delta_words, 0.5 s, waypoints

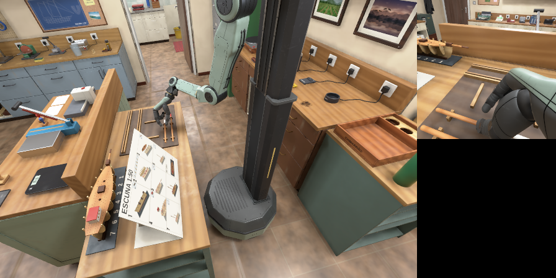R -335 723 942, 11 85 -52, -98 0 -19, 5, tips 20 39 148, 21 74 150, 8 53 90, -14 48 79. Base. Camera 796, -5 68 73, 100 7 0

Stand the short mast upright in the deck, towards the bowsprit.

R right 1 down 20 near 7 tipaway 1 ccw 2 tipleft 1 open 6t500496500i500504500m499500500r500500499 B500500499
